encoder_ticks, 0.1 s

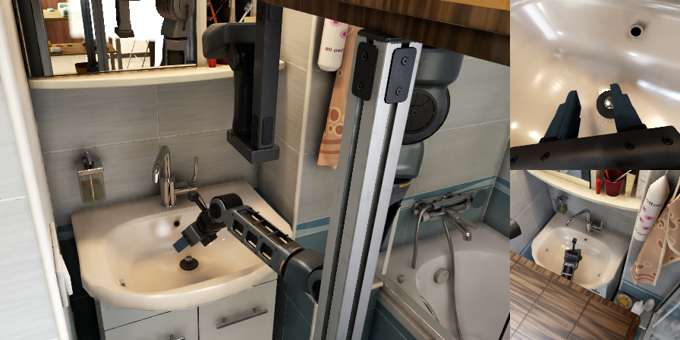R joints -65 2 48 96 10 -58 164, 817 210 794, 56 34 -76, 52 -86 -1, 43. Torso joints 479. Camera -194 511 1564, 79 -41 -45, -44 -90 4
1309,2073,2589,3139,2157,1389,3911,43,479

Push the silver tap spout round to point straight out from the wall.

1303,2072,2582,3157,2141,1380,3942,46,479
